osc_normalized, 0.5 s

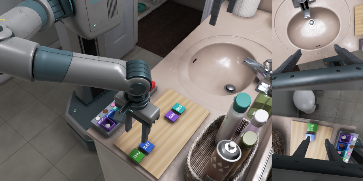R 623 -299 84, -1 1 -100, -99 -10 1, 57. L 550 282 243, 0 0 -100, 0 -100 0, 128. Camera 899 -579 726, -47 48 -74, 71 70 0

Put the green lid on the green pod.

[0.133, -0.139, -0.186, 0.000, 0.000, 0.000, 0.11, 0.000, 0.000, 0.000, 0.000, 0.000, 0.000, -1.00]
